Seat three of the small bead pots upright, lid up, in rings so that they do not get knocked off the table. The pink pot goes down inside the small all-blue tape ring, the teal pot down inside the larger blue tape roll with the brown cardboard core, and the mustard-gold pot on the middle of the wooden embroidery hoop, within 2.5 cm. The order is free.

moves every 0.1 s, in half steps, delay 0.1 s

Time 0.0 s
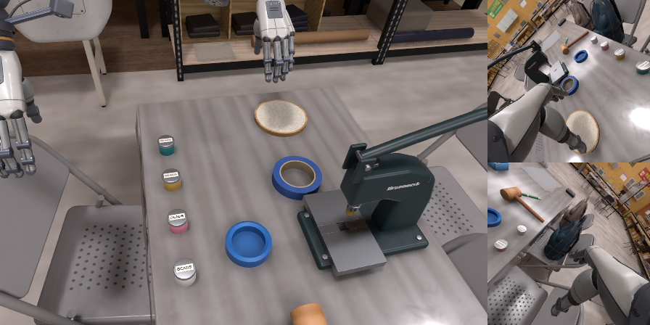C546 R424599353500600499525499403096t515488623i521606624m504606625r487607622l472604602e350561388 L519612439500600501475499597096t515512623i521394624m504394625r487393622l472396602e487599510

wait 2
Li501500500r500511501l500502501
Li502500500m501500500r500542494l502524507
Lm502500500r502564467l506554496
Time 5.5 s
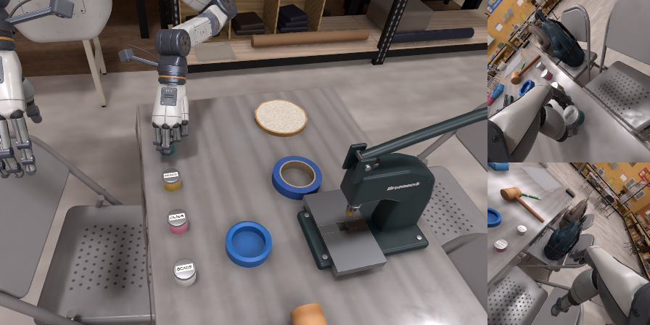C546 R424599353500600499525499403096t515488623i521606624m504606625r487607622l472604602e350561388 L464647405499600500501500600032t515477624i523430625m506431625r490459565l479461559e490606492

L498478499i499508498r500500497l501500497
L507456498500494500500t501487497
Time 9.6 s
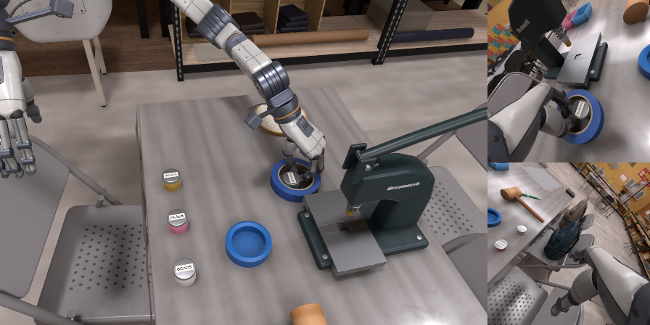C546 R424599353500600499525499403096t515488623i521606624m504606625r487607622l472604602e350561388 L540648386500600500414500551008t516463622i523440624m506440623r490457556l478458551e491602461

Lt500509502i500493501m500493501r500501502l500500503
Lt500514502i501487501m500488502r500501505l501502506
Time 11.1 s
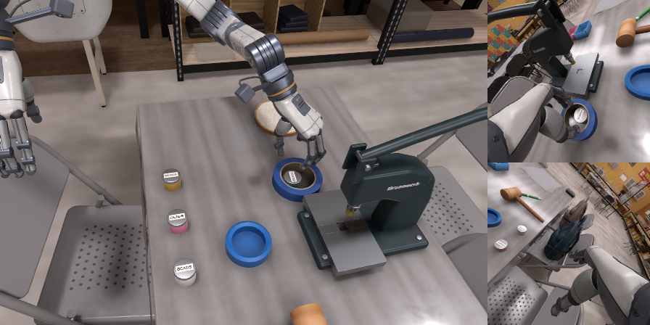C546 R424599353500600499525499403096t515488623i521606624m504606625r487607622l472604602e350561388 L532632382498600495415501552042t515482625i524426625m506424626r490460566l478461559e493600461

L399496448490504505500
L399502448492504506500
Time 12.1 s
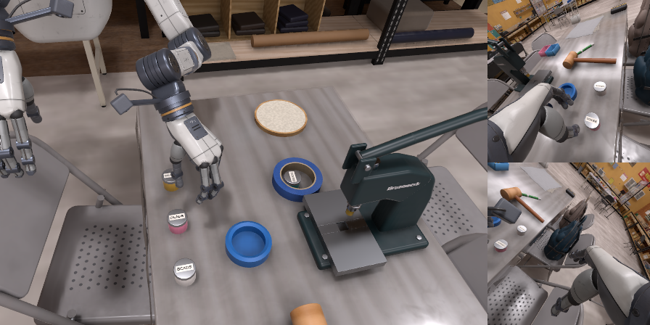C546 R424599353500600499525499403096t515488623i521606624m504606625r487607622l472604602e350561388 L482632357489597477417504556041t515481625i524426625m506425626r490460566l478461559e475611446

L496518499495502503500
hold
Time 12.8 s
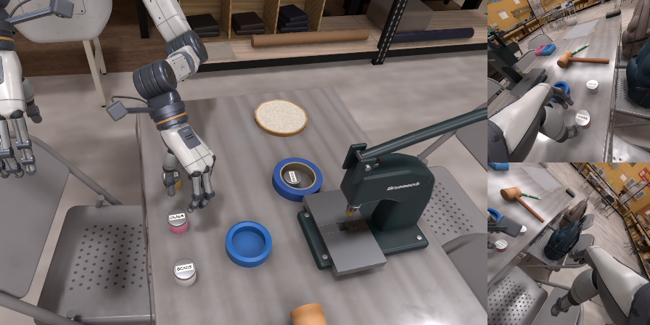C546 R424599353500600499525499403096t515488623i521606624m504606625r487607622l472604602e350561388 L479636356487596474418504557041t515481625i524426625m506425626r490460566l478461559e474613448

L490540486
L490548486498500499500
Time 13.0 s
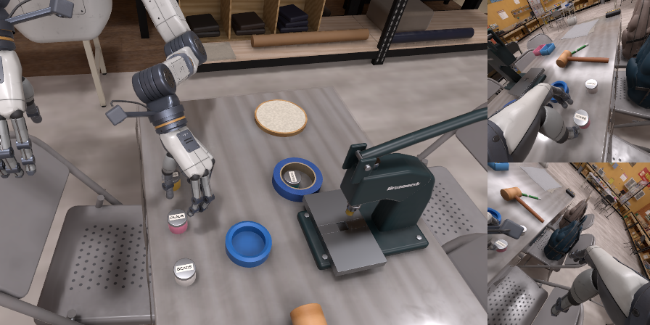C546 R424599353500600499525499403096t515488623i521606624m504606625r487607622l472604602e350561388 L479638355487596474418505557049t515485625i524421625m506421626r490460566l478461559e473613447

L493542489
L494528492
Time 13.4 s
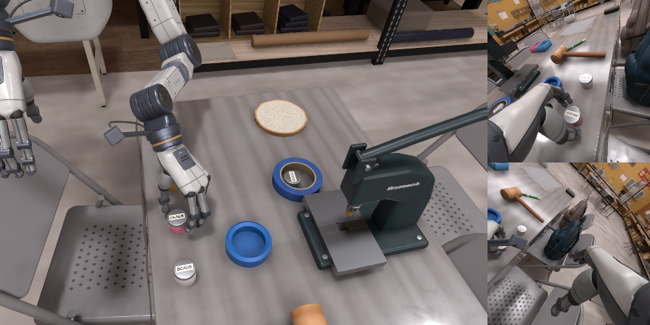C546 R424599353500600499525499403096t515488623i521606624m504606625r487607622l472604602e350561388 L477646352487595473418505557052t515487625i524420625m506420626r490460566l478461559e470615447

L500500500
hold
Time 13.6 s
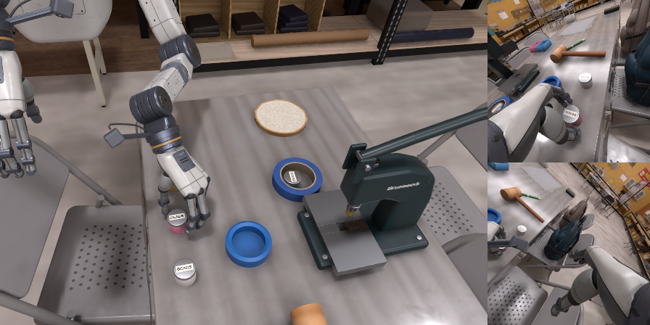C546 R424599353500600499525499403096t515488623i521606624m504606625r487607622l472604602e350561388 L477647352487595473418505557052t515487625i524420625m506420626r490460566l478461559e469615447

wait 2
Lt500493500i500505500m500506500
hold
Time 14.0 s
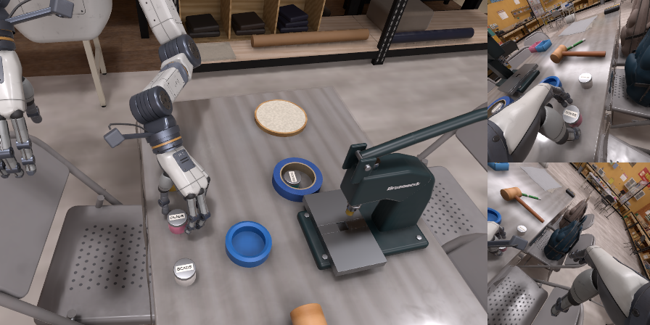C546 R424599353500600499525499403096t515488623i521606624m504606625r487607622l472604602e350561388 L477647352487595473418505557050t515486625i524421625m506421626r490460566l478461559e469615447

Li500505500
Lt500495500i500505500m500506500
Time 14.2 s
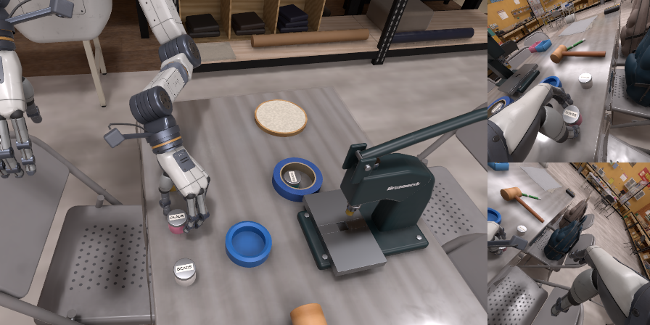C546 R424599353500600499525499403096t515488623i521606624m504606625r487607622l472604602e350561388 L477647352487595473418505557042t515481625i524424625m506425626r490460566l478461559e469615447

Lt500496500i500505500m500506500
Lt500496500i500505500m500506500
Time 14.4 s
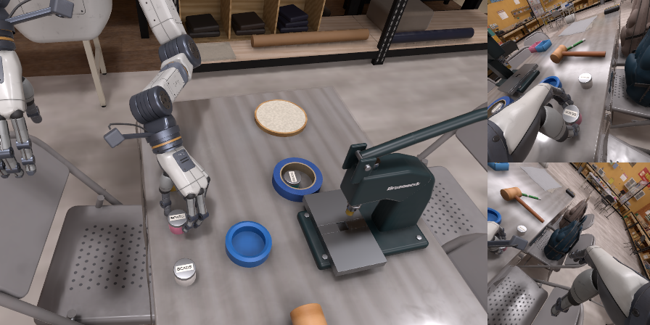C546 R424599353500600499525499403096t515488623i521606624m504606625r487607622l472604602e350561388 L477647352487595473418505557037t515479625i524427625m506428626r490460566l478461559e469615447

Lt500500499i500505500m500501500
Li500503500
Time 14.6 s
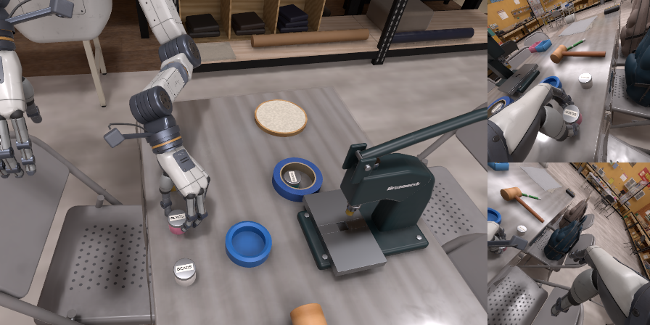C546 R424599353500600499525499403096t515488623i521606624m504606625r487607622l472604602e350561388 L477647352487595473418505557034t515479625i524430626m506430626r490460566l478461559e469615447

Lt501492498m500504498r500500499
Lt501485498i499504499m500507498r500500497l501500498
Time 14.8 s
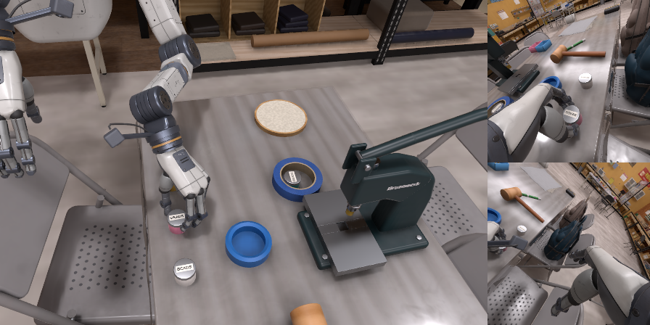C546 R424599353500600499525499403096t515488623i521606624m504606625r487607622l472604602e350561388 L477647352487595473418505557035t515480624i524430626m506430626r490460566l478461559e469615447

Lt501488498i499503499m500506498
Lt501488498i499505498m500506498r500500497l501499497
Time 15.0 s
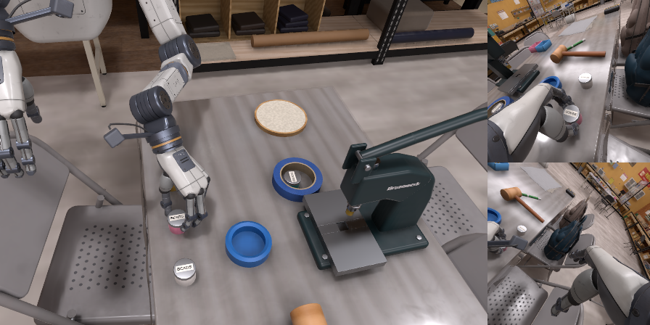C546 R424599353500600499525499403096t515488623i521606624m504606625r487607622l472604602e350561388 L477647352487595473418505557032t515477624i524430626m506431625r490460564l479461558e469615447

L500494500i499506499r500500497
L500484500t501488498i499506499m500507498l501499498
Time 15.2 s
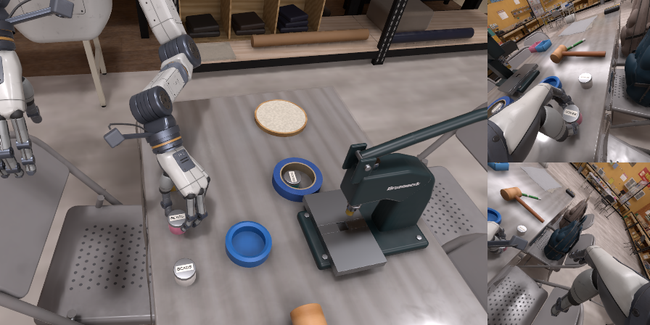C546 R424599353500600499525499403096t515488623i521606624m504606625r487607622l472604602e350561388 L477646352487595473418505557032t515477624i524430625m506431625r490460562l479460556e469615447

L504464499r500500497l500500498
L509444497t501487497l500500498e517480487
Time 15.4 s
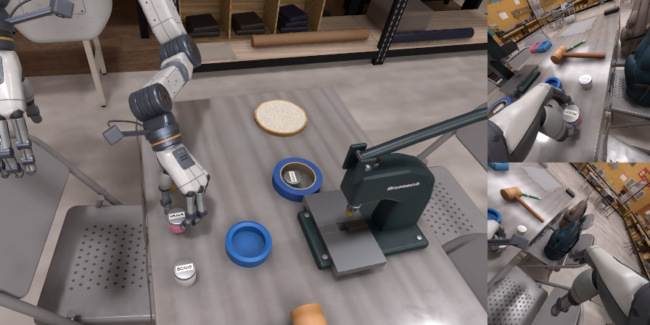C546 R424599353500600499525499403096t515488623i521606624m504606625r487607622l472604602e350561388 L477643352487595473418505557032t515477624i524430626m506431625r490460561l479460555e470614446

L528432492i499506498r500499497l500500498
L556436489t500486497r500499497l500499498
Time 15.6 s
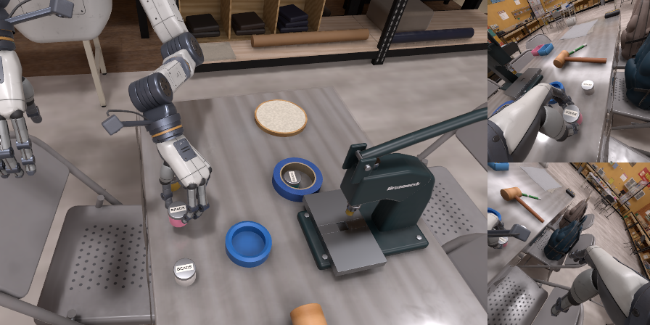C546 R424599353501600499525499403096t515488623i521606624m504606625r487607622l472604602e350561388 L480636351488595473418505557032t515477624i524430625m506431625r490460559l479460554e473611444

L581452482i499507498l500499498
L593476480r500499498l500499498
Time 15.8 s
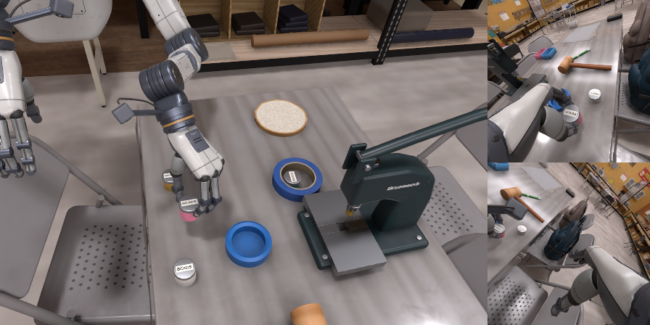C546 R424599353501600499525499403096t515488623i521606624m504606625r487607622l472604602e350561388 L486631350487595473418505557032t515477624i524430625m506431625r490459558l478459553e474609443

L595492480500498500500t501485497m500507498
L592502482t501484496i499508498m500508497r500499499l500499499
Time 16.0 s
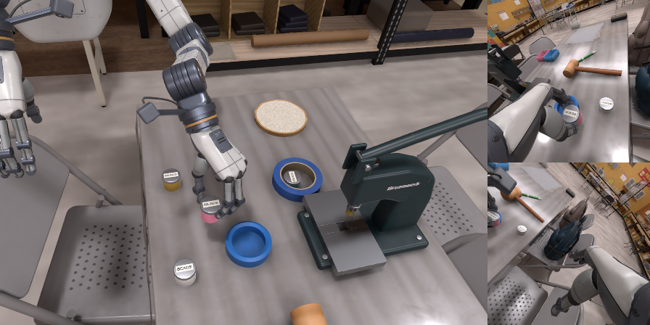C546 R424599353501600499525499403096t515488623i521606624m504606625r487607622l472604602e350561388 L496629347487596474418505557031t515477624i524430625m506431625r490459557l478459552e477605441

L581508484t501483496m500509497r499499499
L565516487r499498499
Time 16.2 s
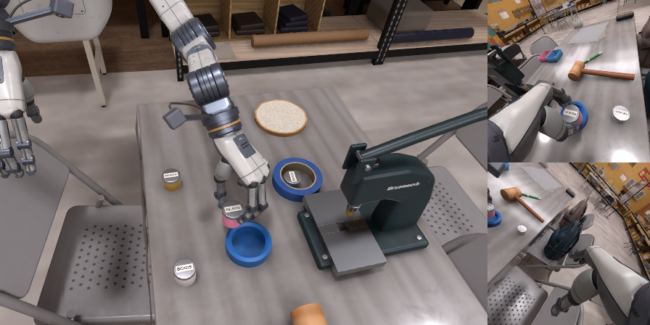C546 R424599353500600499525499403096t515488623i521606624m504606625r487607622l472604602e350561388 L508630345487596474418504557031t515477624i524430625m506431625r490458556l478458551e479599437

L541520490
L520522496
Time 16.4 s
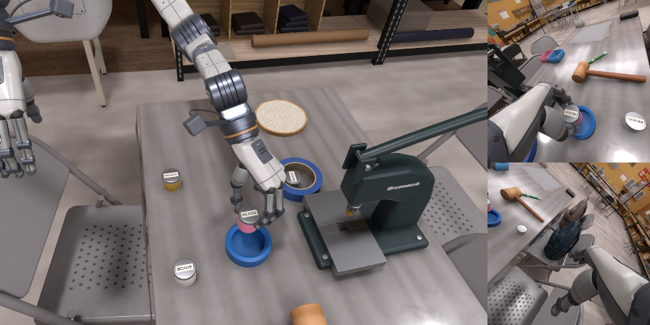C546 R424599353500600499525499403096t515488623i521606624m504606625r487607622l472604602e350561388 L512632344487596474418504557031t515477624i524430625m506431625r490457556l478458551e480598436

L507516498
hold
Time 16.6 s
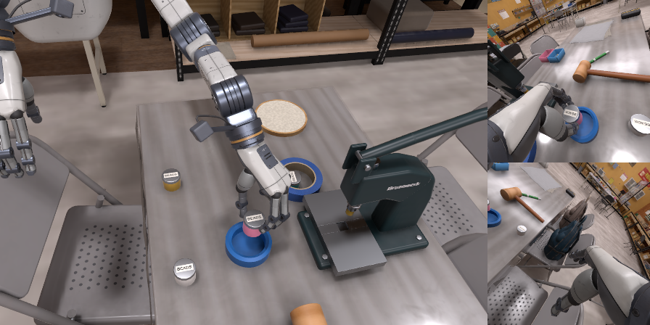C546 R424599353500600499525499403096t515488623i521606624m504606625r487607622l472604602e350561388 L514634344487596474418505557031t515477624i524430625m506431625r489457556l478458551e479596435

L498502499
hold
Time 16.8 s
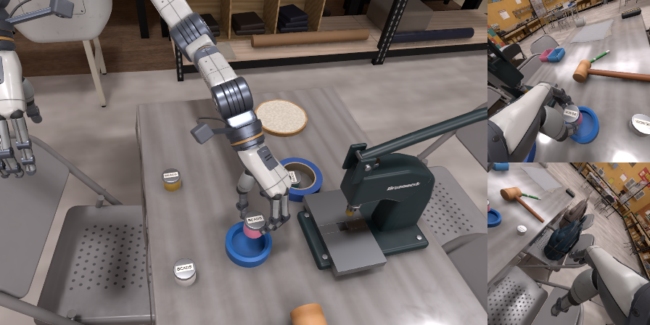C546 R424599353500600499525499403096t515488623i521606624m504606625r487607622l472604602e350561388 L514634343488596473418505557031t515477624i524430625m506431625r489457556l478458551e479597435

L500502500
hold
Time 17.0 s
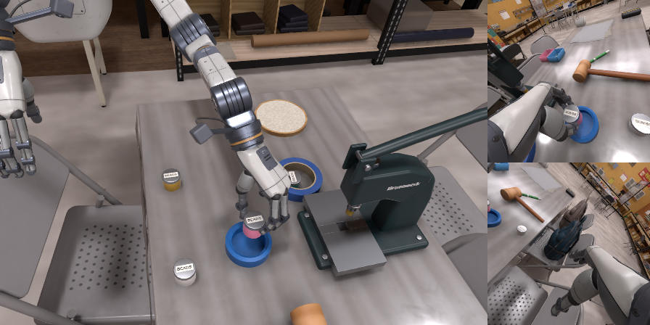C546 R424599353500600499525499403096t515488623i521606624m504606625r487607622l472604602e350561388 L514634343488596474418505557031t515477624i524430625m506431625r489457556l478458551e479597436

hold
L495510496
L490522492
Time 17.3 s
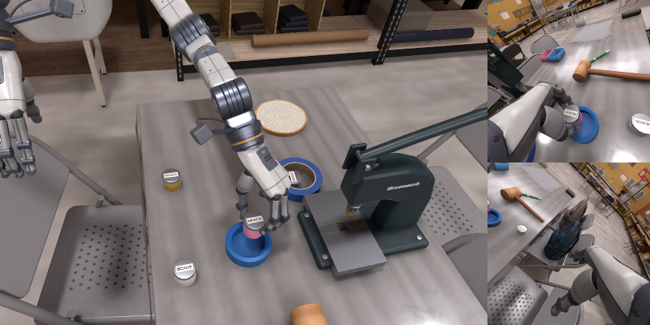C546 R424599353500600499525499403096t515488623i521606624m504606625r487607622l472604602e350561388 L514634343488596474418505557031t515477624i524430625m506431625r489457556l478458551e479597435

L491536495
L495542496
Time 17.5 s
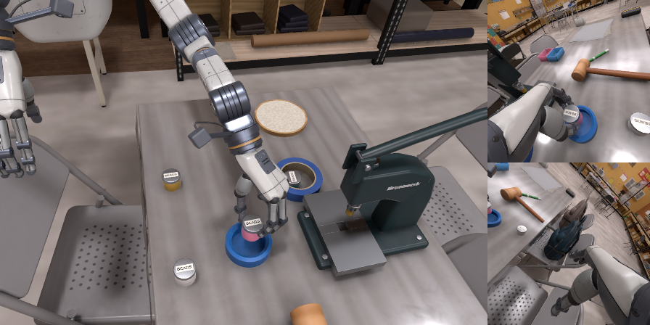C546 R424599353500600499525499403096t515488623i521606624m504606625r487607622l472604602e350561388 L513637343488596474418505557031t515477624i524430625m506431625r489457556l478458551e478597435

L498540499
L498530499
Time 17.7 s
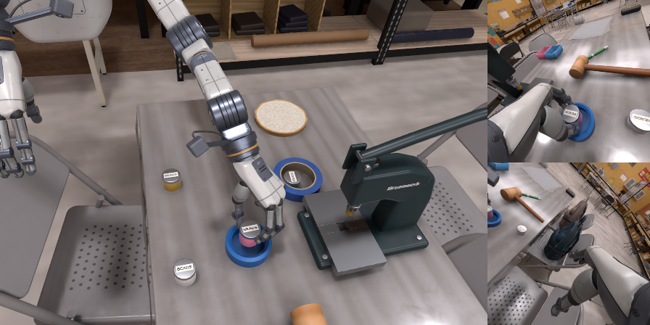C546 R424599353500600499525499403096t515488623i521606624m504606625r487607622l472604602e350561388 L512641342488596474418505557031t515477624i524430625m506431625r489457556l478458551e477598434

L500520500
L500512500
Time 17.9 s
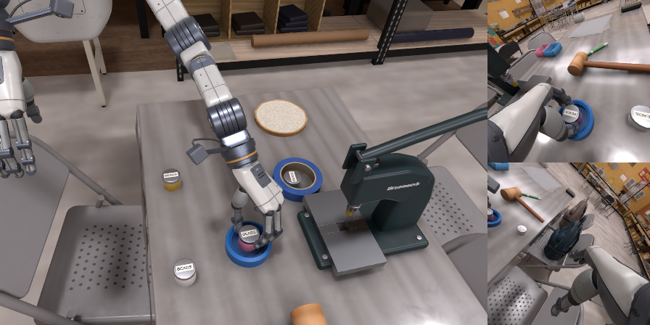C546 R424599353500600499525499403096t515488623i521606624m504606625r487607622l472604602e350561388 L512645342488596474418505557031t515477624i524430625m506431625r489457556l478458551e476598434

L500504500
hold
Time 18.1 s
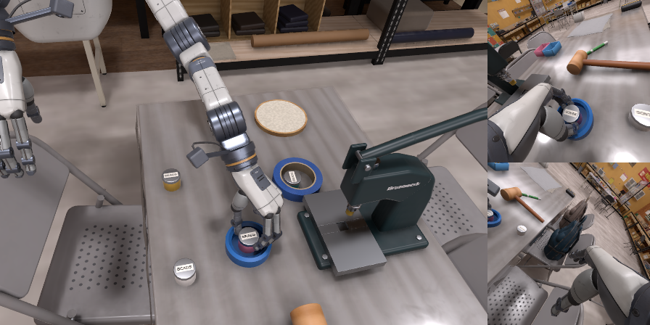C546 R424599353500600499525499403096t515488623i521606624m504606625r487607622l472604602e350561388 L512646342488596473418505557031t515477624i524430625m506431625r489457556l478458551e476598434

hold
Lt500487497i499506499m500506498
Lt500496499i500502499m500502499
Lt500501500i500499500m500499500
Lt500503500i500497500m500497500
Lt500503500i500497500m500497500
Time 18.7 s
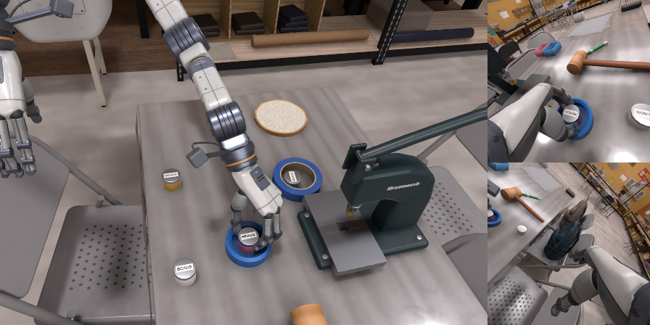C546 R424599353500600499525499403096t515488623i521606624m504606625r487607622l472604602e350561388 L512646342488596473418505557035t515478624i524428625m506429625r489457556l478458551e476599434

hold
L500500500
L500488500i500501500
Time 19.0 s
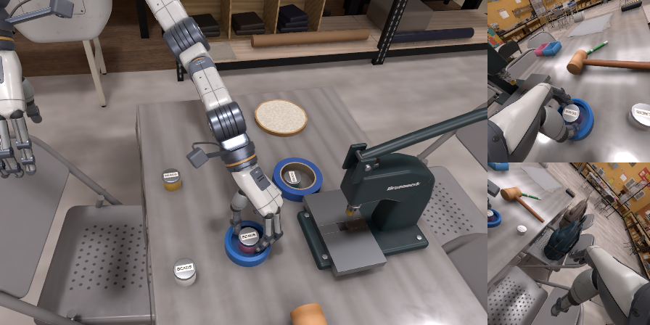C546 R424599353500600499525499403096t515488623i521606624m504606625r487607622l472604602e350561388 L512646342488596474418505557037t515479624i524427625m506428625r489457556l478458551e476599434

L500472500501502498500t499503500
L492446504503504497500t500501500m500498500r500501501l500501501
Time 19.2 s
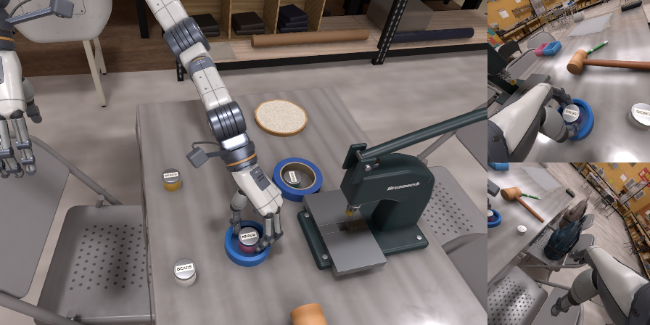C546 R424599353500600499525499403096t515488623i521606624m504606625r487607622l472604602e350561388 L512645342488596474418505557038t515480624i524427625m506428625r489457556l478458551e477598434

L481430513508508496500i500499500r500501502l500500503
L460438533508510496500r500502506l500501504e521514532
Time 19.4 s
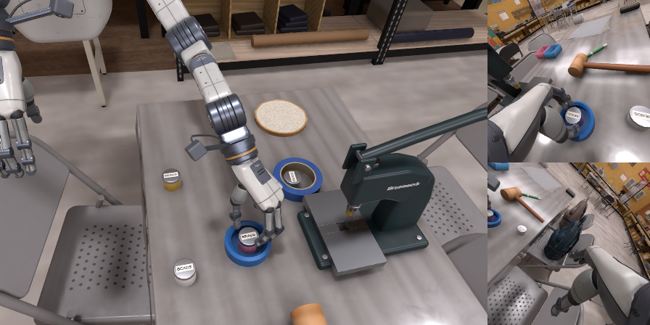C546 R424599353500600499525499403096t515488623i521606624m504606625r487607622l472604602e350561388 L511640343488596475419505558039t515481624i524428625m506427625r490457556l478458551e477598435

L439452552510510495500r500501504l501502506e522526549
L422474565510510495500r500501506
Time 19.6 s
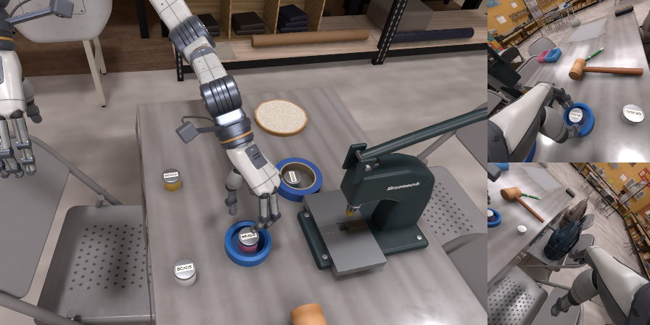C546 R424599353501600499525499403096t515488623i521606624m504606625r487607622l472604602e350561388 L508633346489597478421505561040t515481624i524427625m506426625r490458558l478458553e479600438

L417492568510512495500r500501505l501501502
L416500572513512494500l500500502
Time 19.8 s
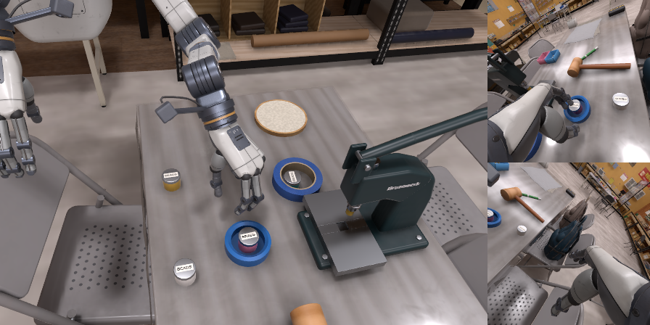C546 R424599353501600499525499403096t515488623i521606624m504606625r487607622l472604602e350561388 L497629355492598482424505564040t515481624i524426625m506426625r490459563l478461557e482606447

L416502572513512494500
L419506568512512495500r500500501
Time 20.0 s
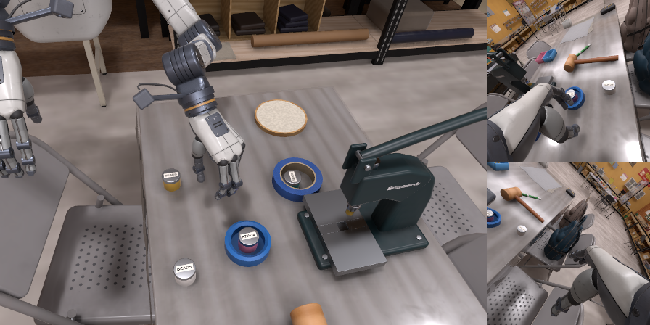C546 R424599353500600499525499403096t515488623i521606624m504606625r487607622l472604602e350561388 L491629361493599485426505567040t515481624i524426625m506426625r490460565l478460558e482607449

L422510565514512496500l501500501
L436516555512510495500
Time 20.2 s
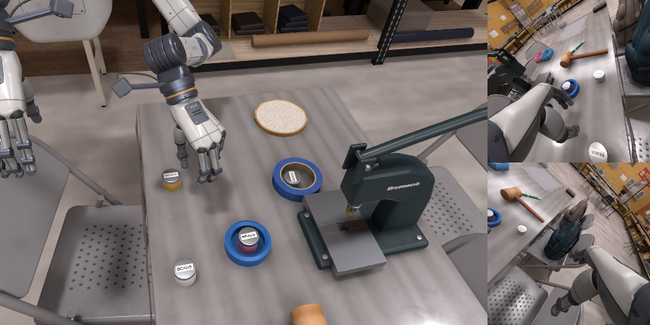C546 R424599353501600499525499403096t515488623i521606624m504606625r487607622l472604602e350561388 L480630371495599490430504571040t515481624i524426625m506426625r490460566l478460559e481611455

L448524542512510495500
L469526524512510495500
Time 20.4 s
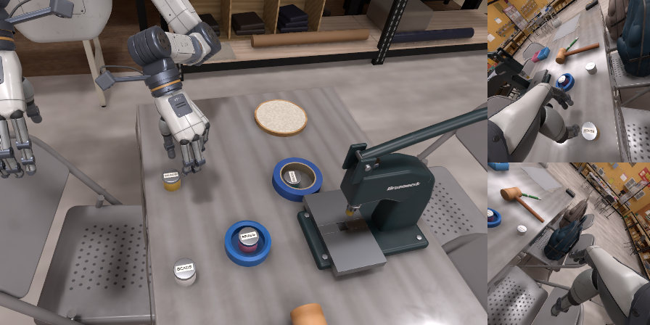C546 R424599353501600499525499403096t515488623i521606624m504606625r487607622l472604602e350561388 L474632377497600494432503574040t515481624i524426625m506426625r490460566l479460559e480613457

L487524506509510497500
L497516501505506497500
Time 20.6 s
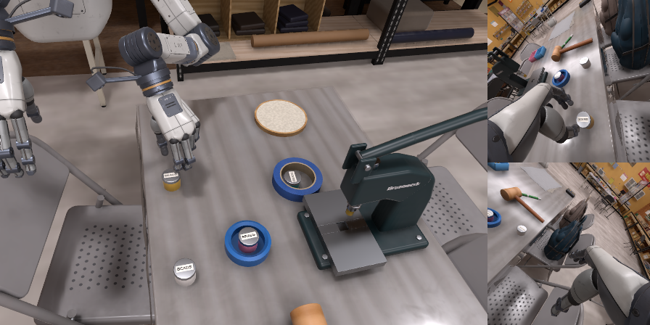C546 R424599353500600499525499403096t515488623i521606624m504606625r487607622l472604602e350561388 L471634379499600498435501576040t515481624i524426625m506426625r490460566l479460559e480613457

hold
hold
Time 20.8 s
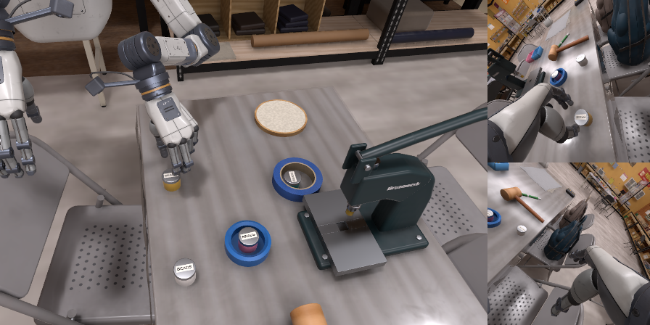C546 R424599353500600499525499403096t515488623i521606624m504606625r487607622l472604602e350561388 L471636379500600500436500577040t515481624i524426625m506426625r490460566l479460559e480613457

hold
L499512497t500506500i500493500m500494500
